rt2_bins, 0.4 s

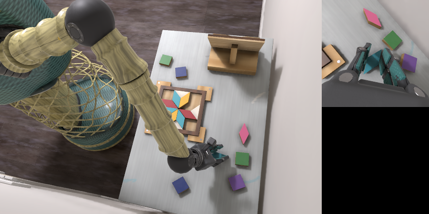R 698 -714 42, 58 9 -81, 15 -99 0, 34. Camera 600 -919 1077, -6 41 -91, 96 -24 -17

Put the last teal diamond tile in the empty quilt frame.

0 125 151 158 127 128 133 201
